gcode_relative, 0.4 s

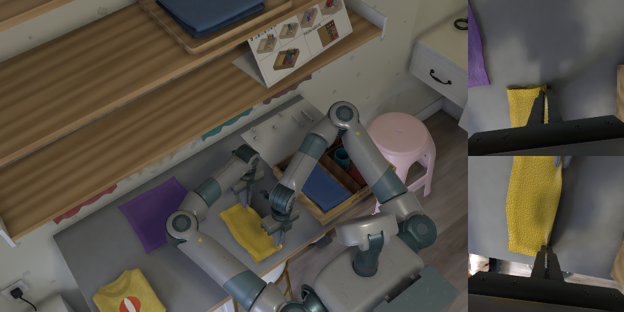R 382 59 18, 0 9 -100, 0 -100 -9, 5. L 586 55 17, 0 10 -99, 1 -99 -10, 8. Base. Camera -320 573 1588, 55 -30 -78, -57 -82 -8

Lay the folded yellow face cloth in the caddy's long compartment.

T1 G91 G1 X0.5 Y-7.1 Z23.0 A0.0 B0.0 C0.0 S4.0
T2 G91 G1 X0.3 Y-7.1 Z22.8 A-0.4 B0.4 C-0.5 S8.1
